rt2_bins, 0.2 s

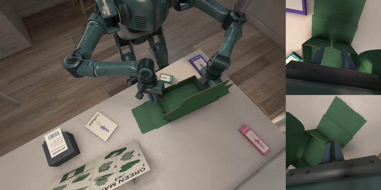R 502 -158 110, 27 7 -96, -60 -77 -23, 10. L 532 116 81, 1 0 -100, 100 2 1, 49. Base. Camera 774 -314 836, -39 15 -91, 39 92 -2

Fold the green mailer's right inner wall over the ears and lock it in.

0 140 94 113 107 115 169 238 128 128 128 128 128 128 140 128 128 128
